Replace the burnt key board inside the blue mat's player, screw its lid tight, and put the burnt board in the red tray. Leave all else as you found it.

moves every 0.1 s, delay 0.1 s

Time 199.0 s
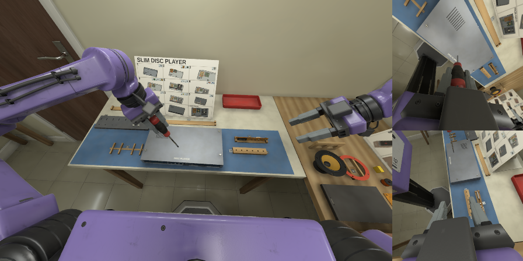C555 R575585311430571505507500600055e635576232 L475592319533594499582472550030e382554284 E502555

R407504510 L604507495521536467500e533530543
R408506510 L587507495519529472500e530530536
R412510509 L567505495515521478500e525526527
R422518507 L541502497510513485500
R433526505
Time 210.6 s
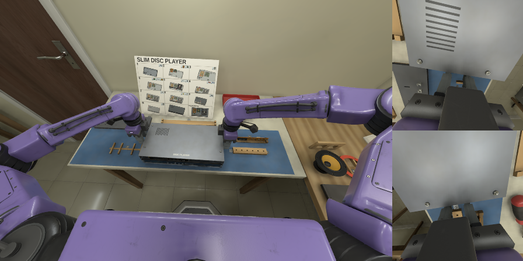C555 R536638327501600492507508599031e600545293 L438638335498600492493492401030e378578281 E502555

R494497504e500504502 L506497503
R495497511 L506497510499500499500
R496497523499500502500 L507498523
R497499535 L508499534498500499500e519505526
R497501544 L509501543e523508529
R498503548 L509503547
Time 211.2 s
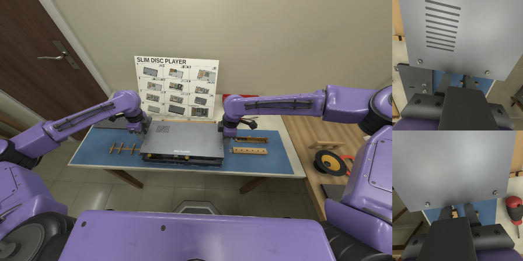C555 R536638333501600491507509599031e599547295 L438638340498600491493491401030e380578285 E502555

R497503546 L509505545
R497505540 L509506540
R497506530e486514511 L508507530
R496507520e491513508 L507507520
R497507511 L505507511
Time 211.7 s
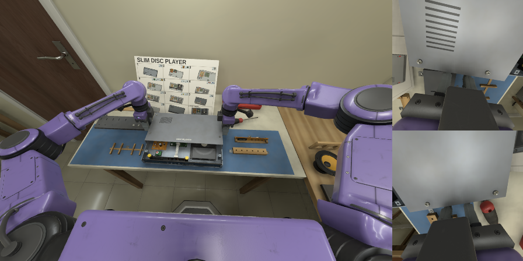C555 R537641349501600490507510599031e592552300 L439641356498599490493490401030e389581295 E502555

R498505505 L503505505
R501499501 L499499502
R505491500 L496491500
R506478499 L494478500
R507468499 L493468500
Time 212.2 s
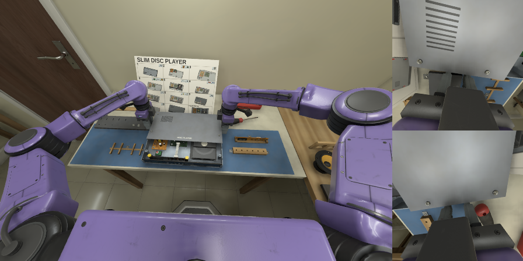C555 R538642352500600491507509599031e592555301 L439642359499600490492490401030e391582296 E502555

R504465499 L496465500e497488499
R502468500 L498469500
R501478500 L499478500
R500487500 L499487500
R500494500
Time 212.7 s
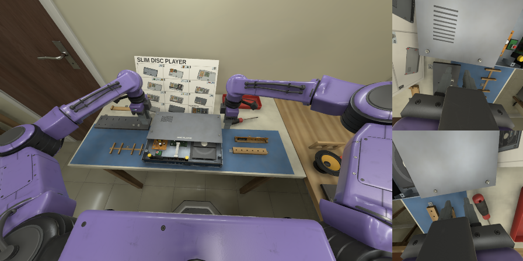C555 R539631352499600491507509599031e594549298 L438631359499600491493491401030e390578296 E502555

L500498500
L500499500
hold
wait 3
R493500494500507499500 L502499492501492500500
R483500486501516499500e494492500 L504499483501483501500
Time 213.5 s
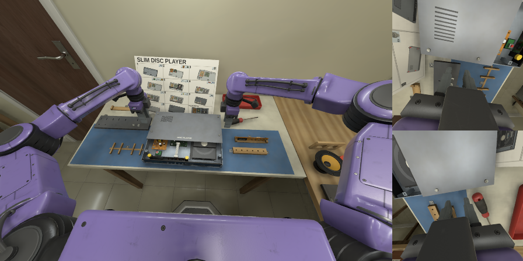C555 R539629352500600491507509599031e594548298 L438629359499600491493491401030e390577296 E502555

R467499472501531498500e487482499 L508498467502468502500
R452498459502544497500e477473498 L511498454503454503500
R440497449503555496500e464463496 L513498442503443503500
R435498444503561496500 L514498435504436503500
R432497442503564496500 L515498431503432502500e475491466
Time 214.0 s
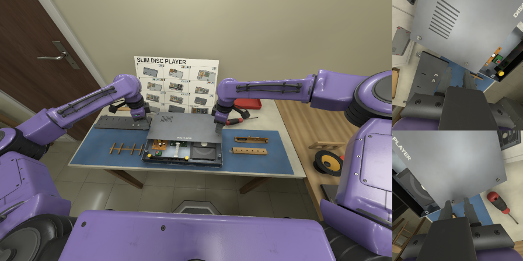C555 R527629342499600493545506589031e588541298 L440629348500600494533494406030e383574289 E502555

R432498441503565497500 L516498431503431502500e479493468
R433499442503565498500 L515500435503436501500
R437500444503562499500 L514502443502443501500
R447504453503552499500e435475474 L510505455502455500500
R460508465502539500500 L508506467501467500500
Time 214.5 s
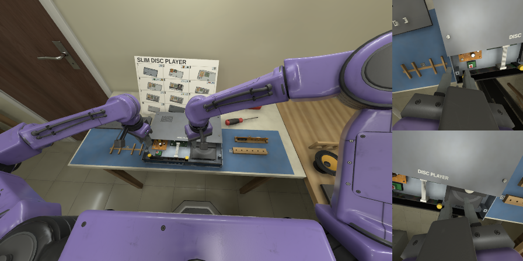C555 R501628320500600498596500527031e563524292 L446629323500600499593500463030e375572278 E502555

R475510479501524500500 L505507480500480500500
R487509490 L503507490
R495506496
hold
hold
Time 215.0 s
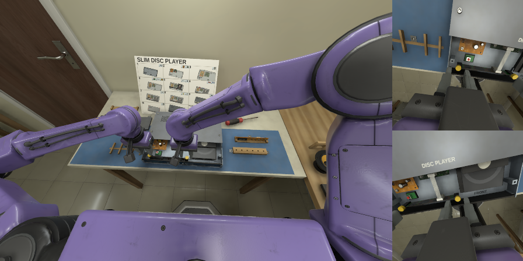C555 R491631311501600500600499492031e549521287 L448631315500600500600500491030e374571275 E502555

hold
hold
hold
R500504500500500500494 L501504500500500500494
R500509500 L502509500
R501516500500499500500 L502516499500499500500
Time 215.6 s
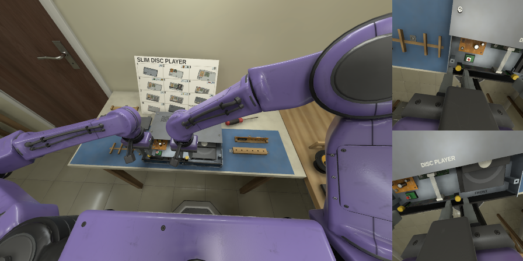C555 R491632311501600500600499492025e549521287 L448632315500600500600500492024e374572275 E502555

R501520500 L502520499
R501519499 L501520499
R500515499 L501515500
L501509500
hold
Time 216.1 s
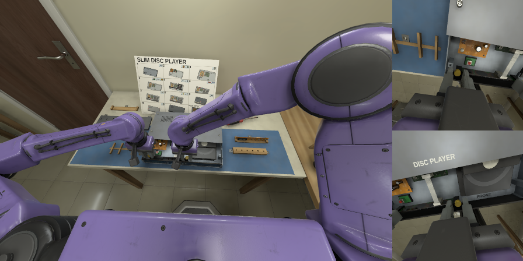C555 R491638311501600500600499492025e546524289 L448638314500600500600500492024e374573276 E502555

hold
hold
hold
R500500500500500500476 L500500500500500500476
hold
hold
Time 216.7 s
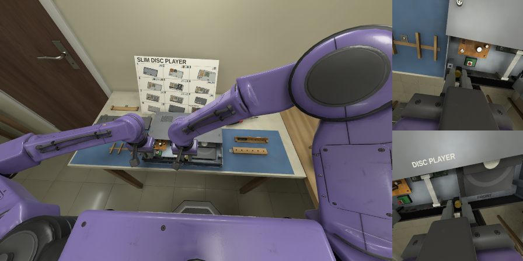C555 R491639311501600500600499493015e545524289 L448639314500600500600500492014e375574276 E502555

R500500500
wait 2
R500501500
R500503500 L500499500
R500504500 L500497500
R500506500 L500495500
L500491500
L499487500
L497486503
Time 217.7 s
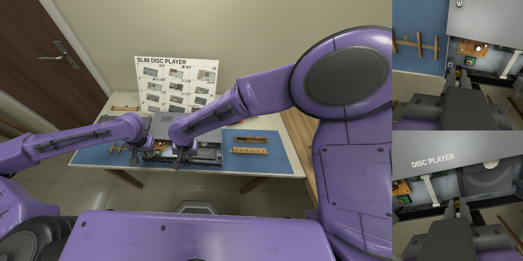C555 R491639311500600500600500492014e545524289 L448637315500600500600500492014e374573276 E502555

L493486508
L490489512
L488494515
L489499514
R500504500 L491504511
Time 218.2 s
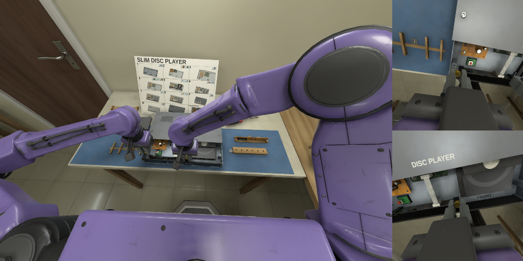C555 R491639311501600500600499492014e545524289 L446633318500600500600500492014e374572275 E502555

R500503500 L495507506
R500502500 L497508503
L499508502
L500507501
hold
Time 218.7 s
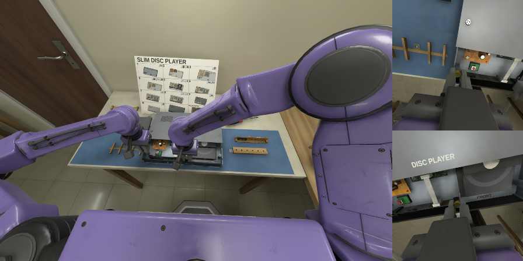C555 R491639311501600500600500492014e545524289 L444635320500600500600500492014e374572274 E502555

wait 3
L500503500
L500501500
L500501501
hold
L501501501
hold
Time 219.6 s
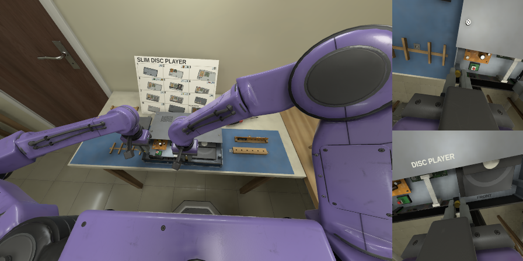C555 R491639311501600500600499492014e545524289 L444635320500600500600500492014e374572274 E502555

L501501500
L501500499
hold
L500500498
L499501499
hold
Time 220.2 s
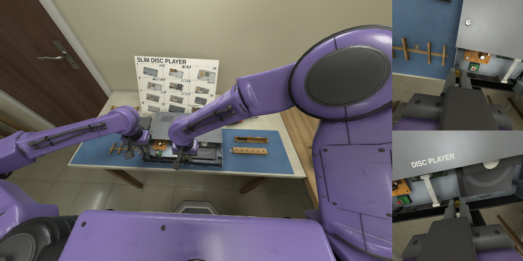C555 R491639311501600500600499492014e545524289 L444635320500600500600500493014e374572274 E502555

L499501500
L499501501500500500500
hold
L500501501
hold
L501501499
L500502499
L500503499
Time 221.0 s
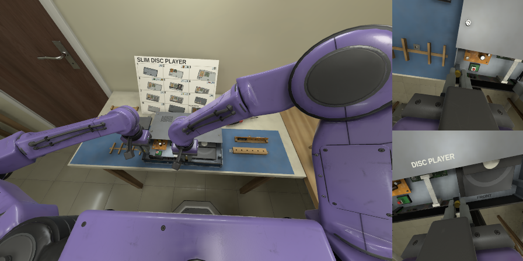C555 R491639311501600500600499492014e545524289 L444635320500600501600500492014e374572274 E502555

hold
hold
hold
L500501499499500500510
hold
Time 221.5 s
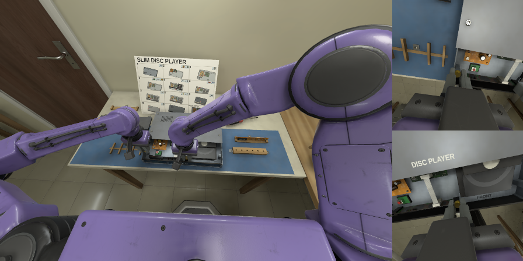C555 R491639311501600500600499492014e545524289 L444636320500600501600500492017e373572274 E502555

L500500500
hold
L500498501
L501494500
L504489499500500498500e499500499
L514485494500500494500e499500498
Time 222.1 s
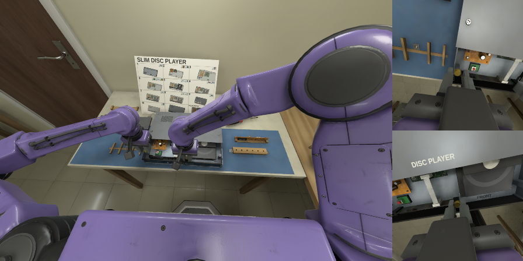C555 R491639311501600500600499492014e545524289 L444635319500600500600500492024e374572274 E502555

L526484488499500488500e498500496
L544488480499500481500e498501498
L557494474498500476500e499504496
L560502473498500474500e500508498
R500501500 L554507475498500476500e501511499
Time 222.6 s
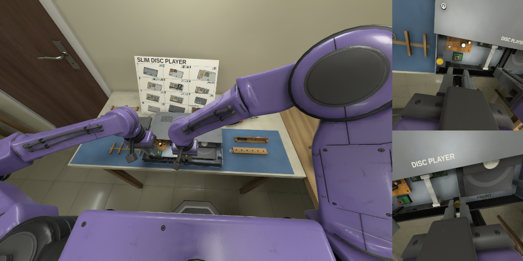C555 R491639311501600500600499492014e545524289 L457631313519598499598481493024e373572273 E502555

L539513482499500482500
R500500500 L524517489
R500498500 L512517495500500494500
R500495500 L505513498
R500489499 L502508499
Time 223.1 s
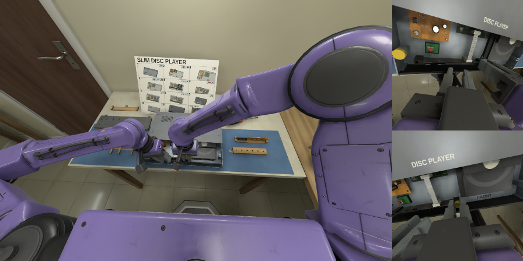C555 R491639311501600500600499492014e545524289 L469636308537593498593463493024e373576274 E502555

R502484500
R511479501e520489494
R524477503e531486493
R545480504e545484491
R565485505e556484489
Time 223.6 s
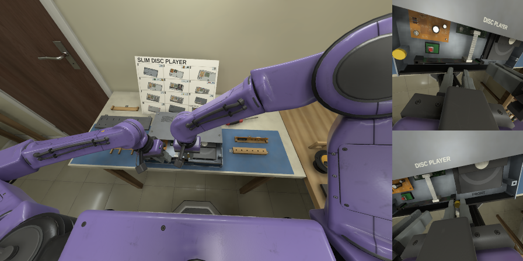C555 R495633311500600500600500492014e550521288 L469636308537593499593463493023e373576274 E502555

R578491506
R581495506
R571501505
R555506503
R534509502e523502496
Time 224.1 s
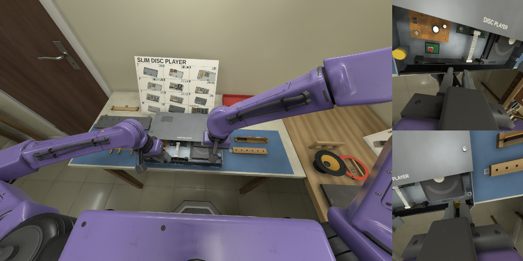C555 R521629313500600500600500492014e571516283 L469635308537593499593463493024e373576274 E502555

R518509502e511503501
hold
R503504502500500500500
hold
hold
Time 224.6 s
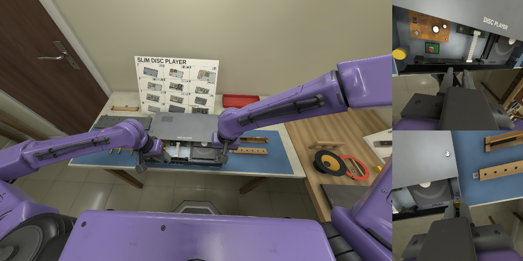C555 R528632314500600500600500493014e577517282 L469635308537593499593463493024e373576274 E502555

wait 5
R500500502
hold
hold
R500501501
hold
hold
R500502501 L502503499
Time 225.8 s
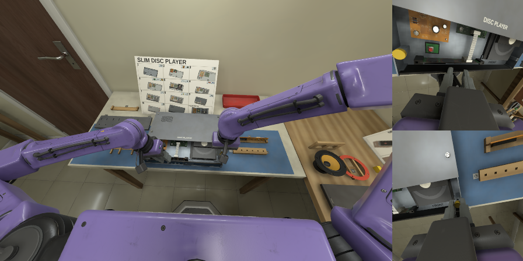C555 R528632314500600500600500493014e577517282 L469635308537593499593463493024e373576274 E502555

R500504500 L503498501499500500500
R500507500 L507490507499500505500
R500509499 L512483515500500511500
R500510499 L518481528501500521500
R501509500 L523486537502500528500
